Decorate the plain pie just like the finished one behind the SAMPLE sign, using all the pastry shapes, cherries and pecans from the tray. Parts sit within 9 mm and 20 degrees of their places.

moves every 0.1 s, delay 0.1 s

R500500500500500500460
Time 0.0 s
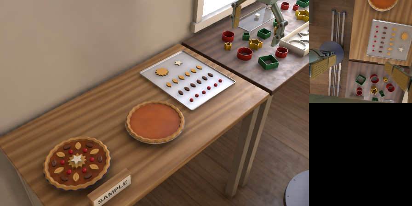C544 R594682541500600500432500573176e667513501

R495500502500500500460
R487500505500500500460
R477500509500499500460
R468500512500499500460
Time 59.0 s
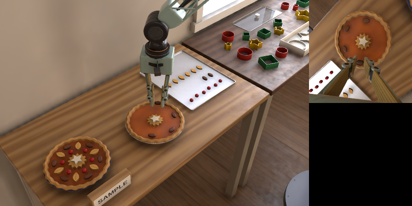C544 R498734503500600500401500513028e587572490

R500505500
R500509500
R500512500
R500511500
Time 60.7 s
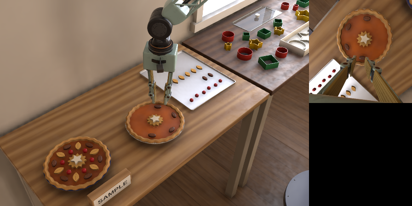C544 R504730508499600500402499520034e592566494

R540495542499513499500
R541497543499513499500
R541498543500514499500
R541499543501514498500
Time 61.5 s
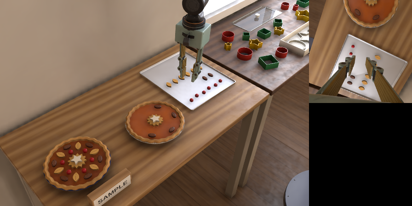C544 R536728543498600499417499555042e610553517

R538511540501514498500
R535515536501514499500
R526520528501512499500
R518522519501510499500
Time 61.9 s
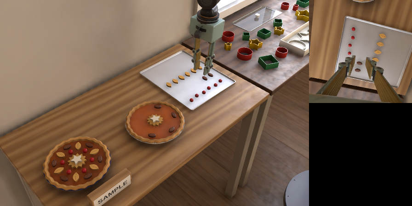C544 R551733560499600499429500571042e615554529

R508519509501507498500
R503514503501504498500
R500506500501502499500
hold
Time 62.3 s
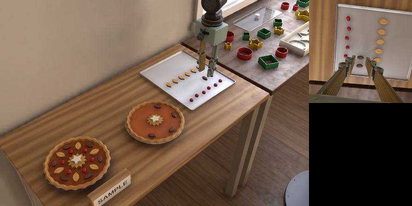C544 R555740563500600499436501577042e612558532

hold
hold
R502505500501503500500
R503510500500505500500
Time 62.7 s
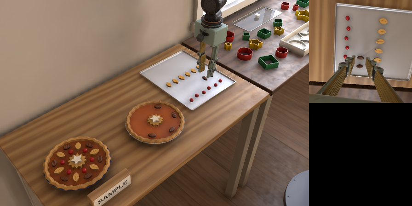C544 R555740563500600500437500577043e612558531

R502511500500504500500
R501509501
R500509500
R500510500
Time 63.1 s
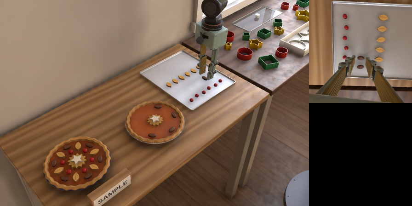C544 R555744563500600500440500580042e610560533

R500508500
R500504500
hold
hold
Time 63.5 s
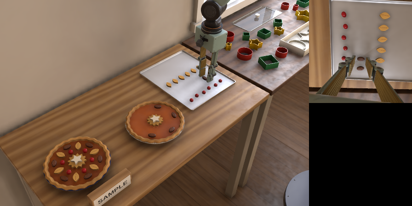C544 R555747563500600500440500580042e609562533

R500500500500500500485
R500500500
hold
hold
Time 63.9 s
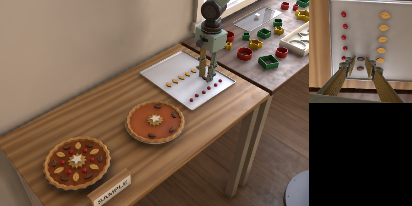C544 R555747563500600500440500580030e609562533

hold
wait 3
R500491500
R499481499500501500500
R495471495500505500500
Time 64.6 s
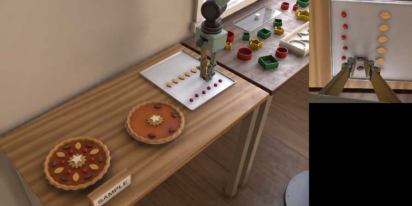C544 R555745563500600500440500580029e611559532

R489467490500509500500
R478469480500514500500
R468473472500517500500
R460483465500518499500
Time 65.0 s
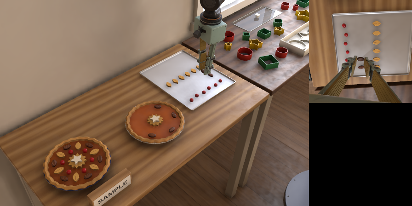C544 R549732558499600500454499589029e613553524

R458490463499519499500
R457495463499519500500
R457499463500518501500
R457500462500518501500
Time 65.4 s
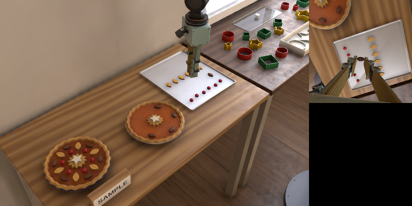C544 R532728542501600501479500598029e605556513

R457501462499518501500
R457500463499519501500
R458501463499518502500
R458501463500518502500
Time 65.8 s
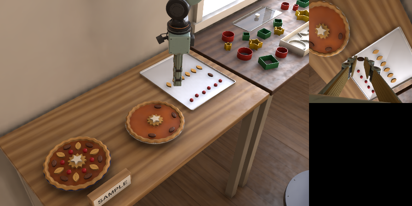C544 R515728527502600501506499600029e596563503

R458501463500518502500
R456502462499519502500
R458503462499518502500
R459505464499518502500
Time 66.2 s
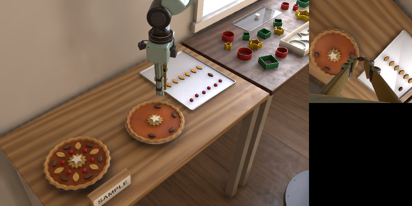C544 R498728511501600501533499595029e587572493

R463508466499518502500
R469510473500517502500
R476512480500514502500
R486512488499509502500
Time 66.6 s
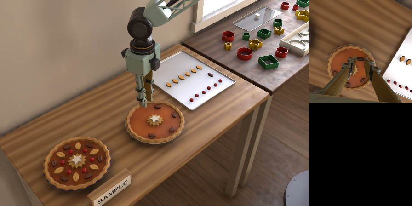C544 R484731498502600501555498583029e580583486

R493510495499505502500
R498506499
hold
hold
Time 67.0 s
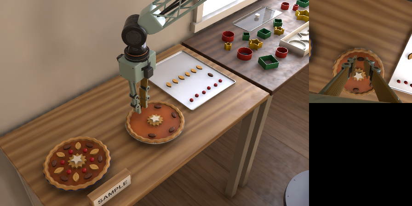C544 R481734495501600500561499579029e578585485

hold
R500505500
R500510500
R500513500
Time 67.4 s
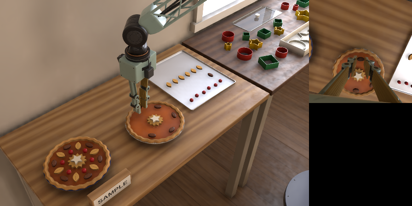C544 R481735495500600500561500580029e578585486

R500511500
R500507500
R500504500500501500506
hold
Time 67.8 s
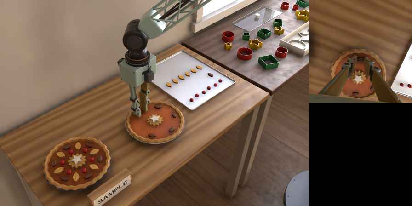C544 R481740495500600500561500580029e577587486

hold
hold
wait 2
R500492500
R502483501500499500500
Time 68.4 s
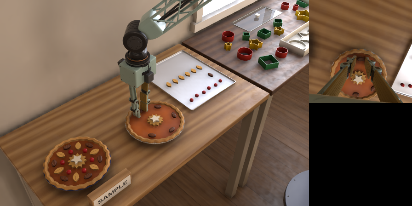C544 R481739495500600500561500579035e577587486

R510476508500495500500
R519477517500490500508
R529482527500485500500
R536487533500482500500
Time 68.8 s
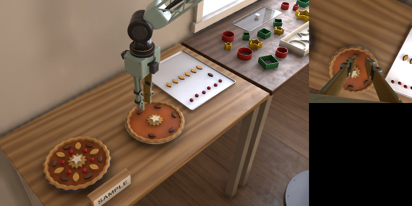C544 R488730502499600500550500586043e584577489

R540493536500481499500
R541496537500481498500
R541498537500481498500
R541499537500481498500
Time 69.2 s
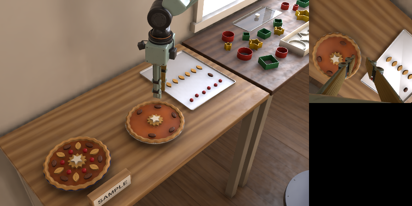C544 R504728517498600500525500597043e593566498

R541500536500480498500
R540500537501480498500
R541500537501481498500
R541500537501481499500
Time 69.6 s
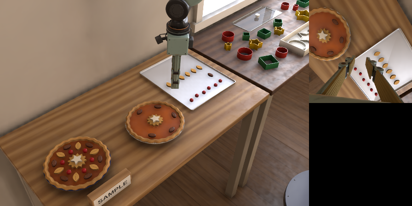C544 R521728532499600500496500600043e601559508

R540500537500481499500
R541500537501481498500
R540500537501481498500
R541501536501481498500
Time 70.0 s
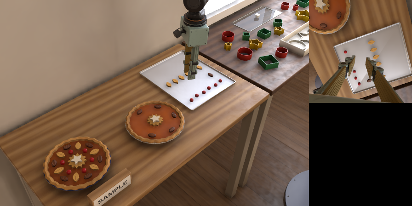C544 R538728548499600500468500595043e610554518

R540503536501481498500
R540506536501481499500
R537511534501481499500
R535516531501481498500
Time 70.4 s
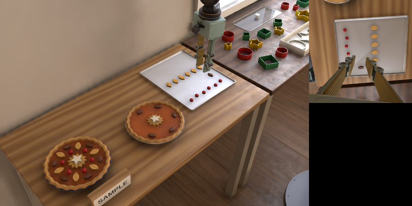C544 R554730563498600499443500582043e617551529

R525520523501483498500
R517522515501485499500
R508518507501490499500
R504512502501494499500
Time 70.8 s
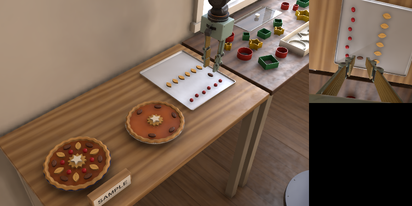C544 R562739570499600499427500568043e617555536

R500506501
hold
R500500500
hold
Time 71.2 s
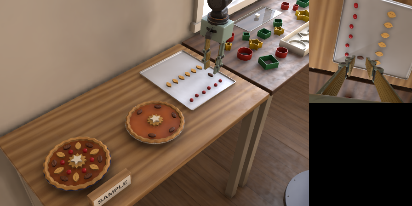C544 R562740570500600500426500567043e616556536

R500501500
R501508500500501500500
R502515500500502500500
R502517500500502500500
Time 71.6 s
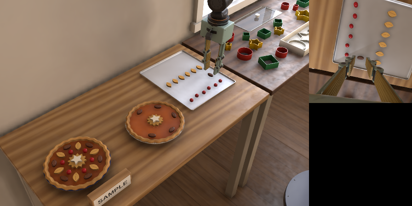C544 R562743570500600500426500568043e615558537

R502512500
R501508500
R500504500
hold
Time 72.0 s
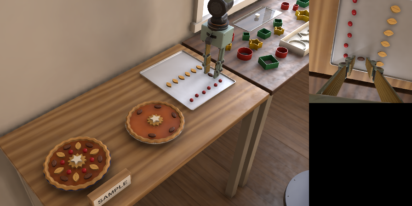C544 R563747570500600500427500568043e613561538

R500500500500500500484
hold
hold
hold
hold
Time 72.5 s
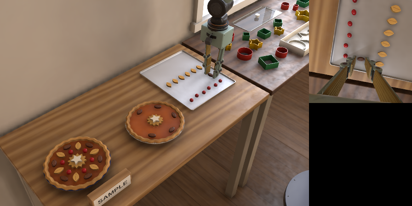C544 R563747570500600500427500568029e613561538

hold
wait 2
R500491500
R499481499
R495470494500501500500
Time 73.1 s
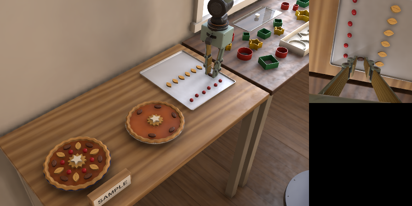C544 R563745570500600500427500568028e615558537

R489467488500503500500
R479469478500504500500
R470474468500505499500
R464483462500505499500
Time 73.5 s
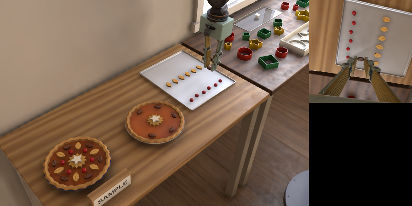C544 R557732564499600500430499571028e617551528

R462490459500505499500
R461496458499505500500
R460499457499505501500
R461500458499505501500
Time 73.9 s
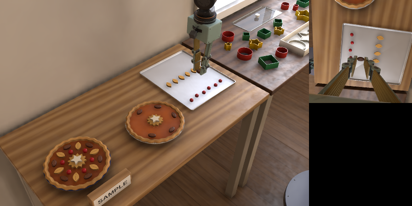C544 R541728547501600501436500577028e609553515

R461500458499504501500
R461501458499504501500
R461501458499505501500
R461501458499505502500
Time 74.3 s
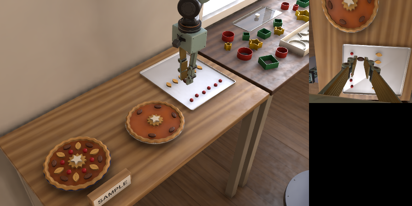C544 R526728529501600501441500581028e601558504

R461501459499505502500
R461500458499505502500
R460500458499505501500
R461500458499505501500
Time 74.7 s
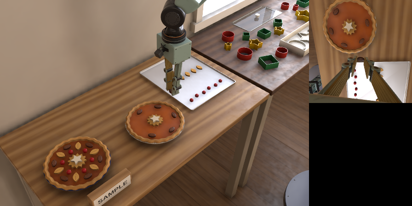C544 R510728511501600501447500585028e593564493

R461501458499505502500
R461502459499505502500
R462503459499505502500
R462506460499505502500
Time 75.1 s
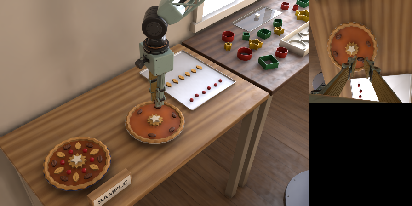C544 R494728494501600501454500589028e585573483

R465507462499504502500
R471510469499504502500
R478512478499504502500
R487512487
